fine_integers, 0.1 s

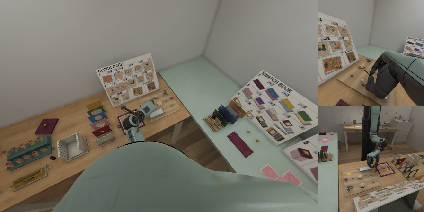R 606 -89 73, 54 -9 -84, 30 -91 29, 0, tips 22 43 129, 24 69 131, 8 52 82, -13 50 72. Base. Camera 97 -21 832, 53 -17 -83, -30 -96 0
60565,-8900,7330,27806,5515,7815,0,2231,4349,12877,2432,6897,13068,829,5222,8166,-1332,4982,7216,0,0,0

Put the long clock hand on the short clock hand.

59107,-4424,7280,27358,5695,9421,0,2330,4701,12726,2438,6606,12955,829,5285,8095,-1332,5032,7066,-4,-1,0
